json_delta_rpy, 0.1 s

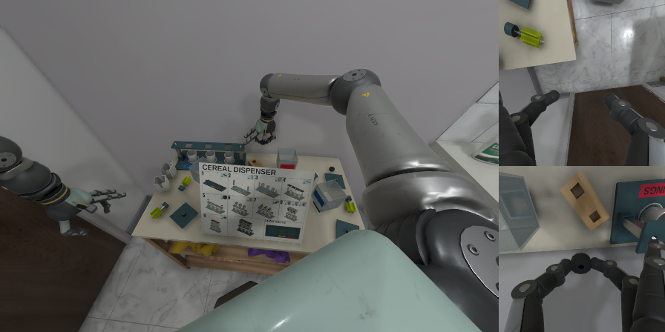R 698 -374 157, 17 -2 -99, 46 89 6, 21, tips 0 -22 144, 23 89 140, 0 17 146, -23 89 140. L 554 332 174, 0 0 -100, -74 68 0, 60, tips 0 40 145, 23 -103 129, 0 -38 147, -23 -102 129. Base. Head -25 48. Camera 128 -33 707, 60 -28 -75, -42 -91 0

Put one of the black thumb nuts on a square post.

{"right": {"position": {"x": 8.1, "y": 22.1, "z": 3.3}, "rotation": {"roll": 0.2, "pitch": -0.1, "yaw": 0.9}, "grip": 0.05}, "left": {"grip": 0.49}}
